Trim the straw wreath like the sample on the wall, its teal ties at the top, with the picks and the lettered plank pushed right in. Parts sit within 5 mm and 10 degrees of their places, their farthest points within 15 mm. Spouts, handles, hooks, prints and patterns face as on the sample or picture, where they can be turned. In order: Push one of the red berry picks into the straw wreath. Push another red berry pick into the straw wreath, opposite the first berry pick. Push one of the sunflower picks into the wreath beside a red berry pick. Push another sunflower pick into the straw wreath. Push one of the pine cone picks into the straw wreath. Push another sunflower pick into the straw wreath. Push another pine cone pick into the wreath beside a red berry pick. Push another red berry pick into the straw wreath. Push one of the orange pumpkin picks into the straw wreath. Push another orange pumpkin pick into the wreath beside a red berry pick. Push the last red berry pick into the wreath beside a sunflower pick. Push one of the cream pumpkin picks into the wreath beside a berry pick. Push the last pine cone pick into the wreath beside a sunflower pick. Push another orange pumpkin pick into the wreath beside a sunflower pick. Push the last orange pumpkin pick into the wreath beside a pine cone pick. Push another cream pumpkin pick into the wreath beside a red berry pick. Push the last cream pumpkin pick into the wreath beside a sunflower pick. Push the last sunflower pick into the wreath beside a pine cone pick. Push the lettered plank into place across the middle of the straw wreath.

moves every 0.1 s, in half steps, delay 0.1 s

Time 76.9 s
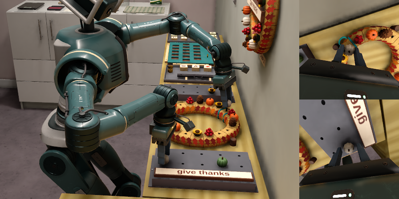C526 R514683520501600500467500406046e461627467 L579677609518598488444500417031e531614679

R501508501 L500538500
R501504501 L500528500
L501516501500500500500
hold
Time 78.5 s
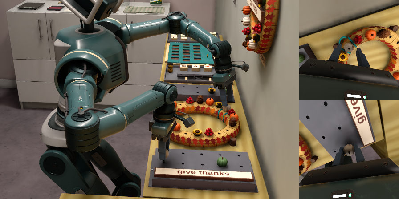C526 R514675520501600500467500406030e461625467 L579670609518598488444500417046e530611680

R514432529e549484509 L492448550500482500500
R524444554e577488519 L486468574500478500500
R535458575e599488534 L483482590501474501500e483492539
R541476586 L483492596501474501500e459492571
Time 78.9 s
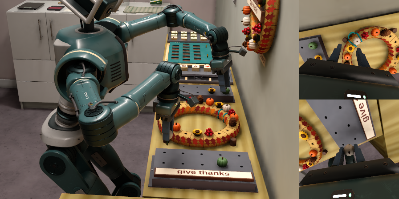C526 R519663530501600500467500406030e476622471 L577662624520598492458501409046e525606691

R541488589 L482498597497474500500e455494573
R541498592 L482502597497474500500
R542504590 L482510594500474500500
R541510586503502500500 L484518588501474501500
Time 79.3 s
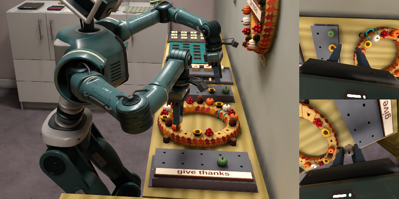C526 R527662547500600500467500406030e493621480 L574662642521598494474499403046e517606703

R536514579 L485526579501476501500
R528520561 L490534556501480501500
R519524542 L493538531500486500500
R509518519 L496524513500492500500
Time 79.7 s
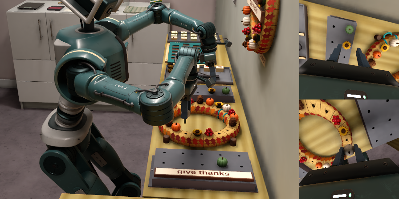C526 R535666563500600501466501406030e508622494 L571669657521598498491500400046e509610714

hold
hold
hold
R499528499 L503522500
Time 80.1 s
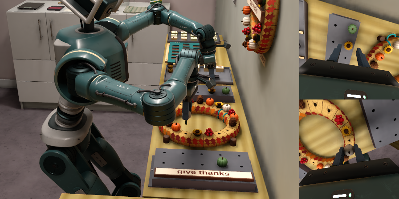C526 R535667564500600501466501406030e509623494 L571670657521598498492500400046e509611714

R499554499 L503544500
R501556499 L500548500
R501542499 L500538500
R500536500 L497528500
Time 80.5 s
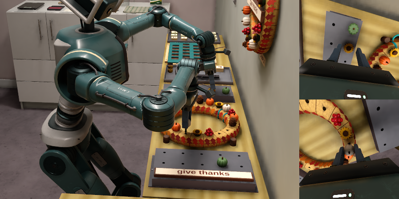C526 R535676563500600501466501406030e508627494 L571678657521598498492500400046e509613714

R499536501 L500522500e503500497
R499538501 L500514500
R497536500 L501508499
R497524500 L500504500
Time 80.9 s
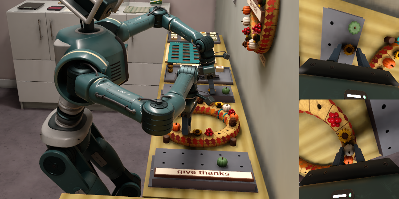C526 R535683563501600501466501406030e508631494 L571683657521598498492500400046e510614714

hold
hold
hold
R499508499 L501502499500500500472
R499502499500498503516 L501502499500500500460
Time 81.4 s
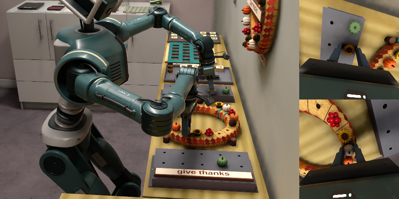C526 R535683563501600500466501406030e508631494 L571683657521598498492500400045e510615714

L500500500500500500460
R499500501500500500500 L500500500
hold
R501496501 L500498500
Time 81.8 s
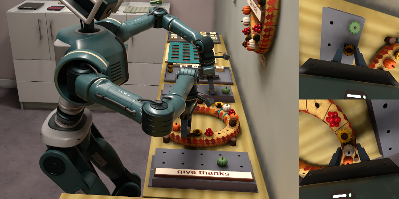C526 R535683563500600500467500406046e508631494 L571683657521598498492500400033e510615714

R501482499 L500486500
R500464500 L500472500
R499444499 L500454500
R500434497500500500505 L501442496
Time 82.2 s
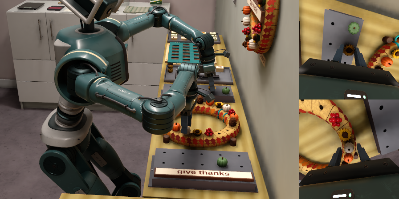C526 R535676563501600501467501406046e508628494 L571677657522598498492500400033e509613714

R502440480499498501500 L502434480501494501500
R505456462499494501500 L502436456501490501500
R510472441500492500500 L504448428500488500500
R512482430500492500500 L504462409500486500500e545468438
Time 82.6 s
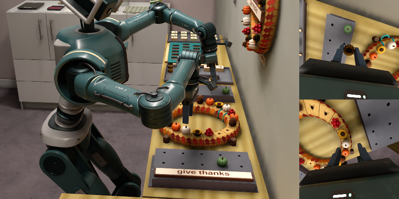C526 R536666556500600500470500405051e504623489 L571664648521598499498500400033e514607708

R512490427500492500500 L504476401500486500500e550468424
R512494427500492500500 L505484396500486500500
R511496426500492500500 L505492396500486500500
R512498424500490500500 L504496395500486500500
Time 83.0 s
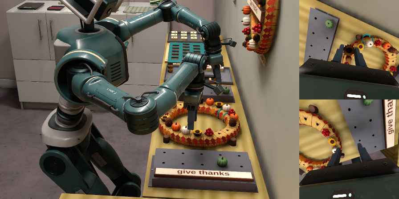C526 R538664540500600501476501403051e495623481 L572660627521598502509500400033e524602691

R512500424500490500500 L505498396499486499500
R511500426500492500500 L505500396499486499500
R511502426499492501500 L504502395499486499500
R511506426497492500500 L504502395500486500500
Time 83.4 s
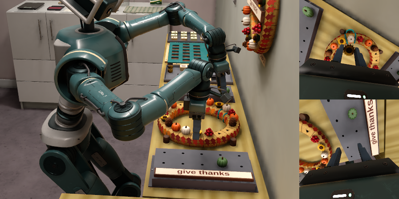C526 R540664524500600501483501402051e486624475 L572660604521598504520500402033e531602670

R512510427499492499500e464496480 L504504398500486500500
R512512430500492500500 L504506398499488499500
R511518434500492500500 L504508401500488497500
R509526440500492500500 L504512409500488497500
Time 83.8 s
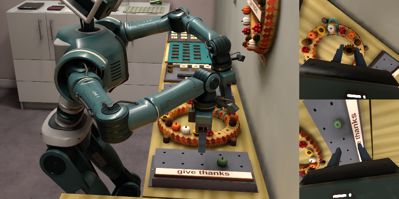C526 R542667509500600501489501401051e479624472 L573662582520598506530500404033e532604647

R507530457 L504518428499490499500
R503530479500496500500 L502522450499492499500
R501520493 L503514476
hold
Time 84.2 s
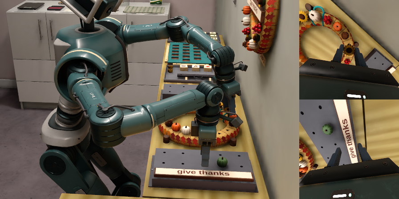C526 R543673502500600501492501400051e476625471 L573665571520598507535500406033e530608634

hold
L499500501
R500504500 L500504500
R501522499 L500528500
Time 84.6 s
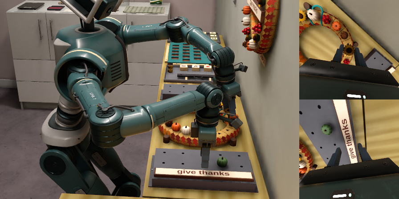C526 R543673502500600501492501400051e476625471 L573665571520598507535499406033e530608635

R500540497499500499500 L500552503
R500544497 L499554501
R500538500 L500542500
R500530500 L500536500
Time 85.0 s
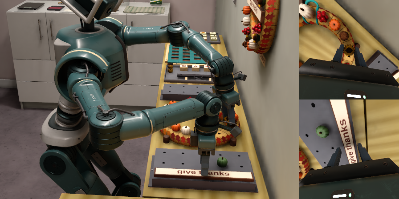C526 R543681502501600500492500400051e475628471 L573676571520598507535500406033e531613635

R500522500 L500536500
R500514500 L500538500
R500510500 L500538500500500503500
L500526500
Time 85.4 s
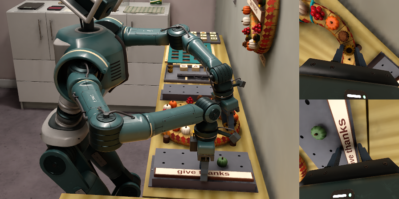C526 R543684502501600500492500400051e475628471 L573681571520598507535500406033e531616634

hold
R503500500
hold
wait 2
R501502499500500500467 L500508500
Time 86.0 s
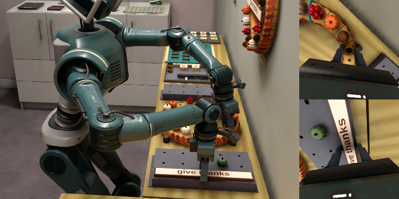C526 R543684502501600500492500400051e475629471 L573681571520598507535500406033e531616634

R501502499500500500460 L500504500501500501513
R500502500500500500460 L500502500
R500500500500500500461
hold
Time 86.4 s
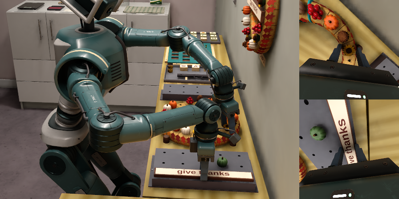C526 R543685502501600500492500400036e475629471 L573682571520598508535500406046e531616634

R500498500 L500496500
R500488500 L500482500
R500472500 L500464500
R500452500 L500444500
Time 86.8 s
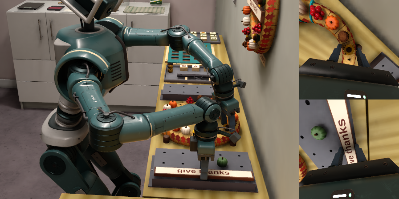C526 R543683502501600500492500400036e475628471 L573679571519598508535500406046e531615634

R500440503 L500432506
R499434516500504500500 L494446533499500501500
R503434532500508500500 L489468563497500503500e510468575
R504444555500518500500e533482514 L486482587497500506500e509468594
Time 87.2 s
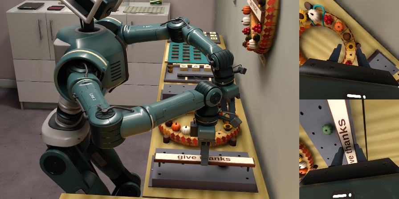C526 R543670504502600500490500400036e476626471 L572667575519598507535500406046e531609638

R505456572500528500500e542480519 L482486594499500507500e503476603
R505468586500532500500 L480486596499500507500
R504478596501530501500 L483490596499500507500
R506486600501526501500 L483490596497500506500
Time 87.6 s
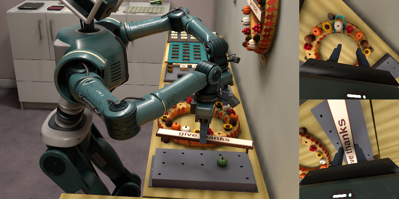C526 R545661523501600500468500405036e488622477 L569664598515599505535500406046e532603664

R505492602500524500500 L482492594497500506500
R505494602500524500500 L482492597499500507500
R505496602501522499500 L482494597499500507500
R506500603501520499500 L483492596499500507500
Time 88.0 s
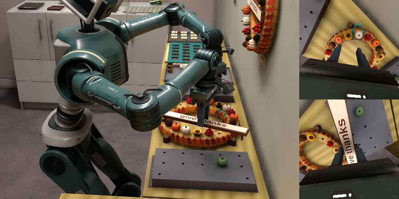C526 R546660545501600500452500412036e502621487 L565662619511599504535500406046e527603684

R506500603500520500500e557490565 L482492594499500507500e461502581
R505502602501520501500e554488568 L480494596497500506500e455502578
R505504602501522499500 L482494597497500506500e451502574
R506508603501526499500 L483492596499500507500e449508570
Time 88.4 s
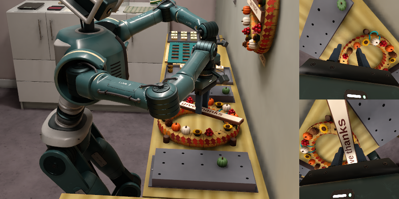C526 R548660567500600500439500420036e514619502 L562661639507600502535499406046e518603702

R506508600501528499500 L482494594499500507500e450514563
R504512593500532500500 L483494593499500507500e449516559
R504516585500534500500 L484494586e451516550
R504518564503532500500 L488496570499498504500e461512537
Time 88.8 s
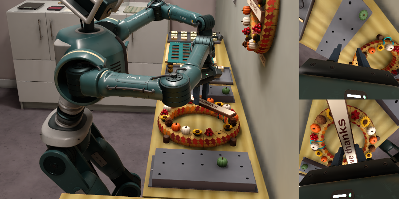C526 R549663587500600500423500437036e522619519 L558659659502600500535500406046e507607715

R503520544503530500500 L491498551e467504527
R503518524501526499500 L496498529500500503500e482502514
R501516511500520500500
L500500500
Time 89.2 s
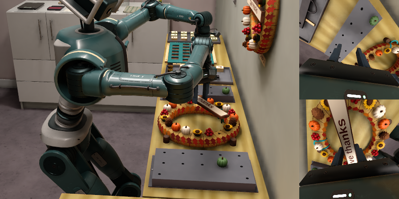C526 R550667593500600501412501453036e524621524 L557659666500600500535500406046e503608718

hold
hold
hold
R501524499
R501546499
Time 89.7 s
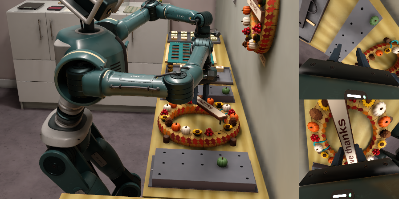C526 R550667593500600501411500454036e524621524 L557659666500600500535500406046e503608718

R501548499
R500534500
R500526500
R499522501
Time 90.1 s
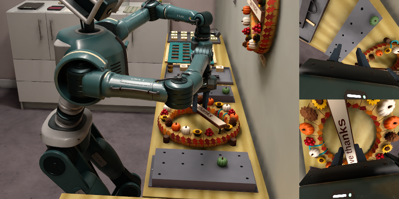C526 R550676593500600500411500453036e524626524 L557659666500600500535500406046e503608718

R500522500
R500526500
R500530500
R500530500
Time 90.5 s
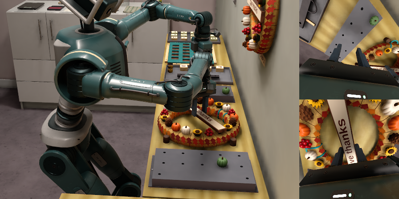C526 R550680593500600500411500454036e523628524 L557659666500600500535500406046e503608718

R500524500
R500518500
R500520500
hold
